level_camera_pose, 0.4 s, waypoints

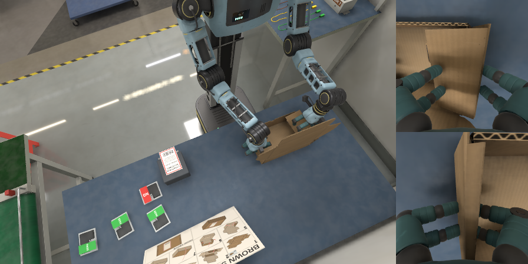R 209 992 336, 13 99 5, 93 -14 34, 3, tips 19 -9 105, 19 10 103, -19 11 104, -19 -8 102. L 425 940 422, -15 99 -7, 91 17 37, 55, tips 19 35 118, 19 -36 118, -19 -34 117, -19 36 118. Base. Camera 1811, -6 92 40, 100 7 0
R552748334513599505593486534003t500500500i500500500m500500500r500500500 L606735356485599493591517537055t500500500i500500500m500500500r500500500 B500500500

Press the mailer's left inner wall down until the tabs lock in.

R552755334500600500593500536003t500499501i500499502m500506503r500499504 L607736355485599493592516537051t500499499i500504498m500499500r500499499
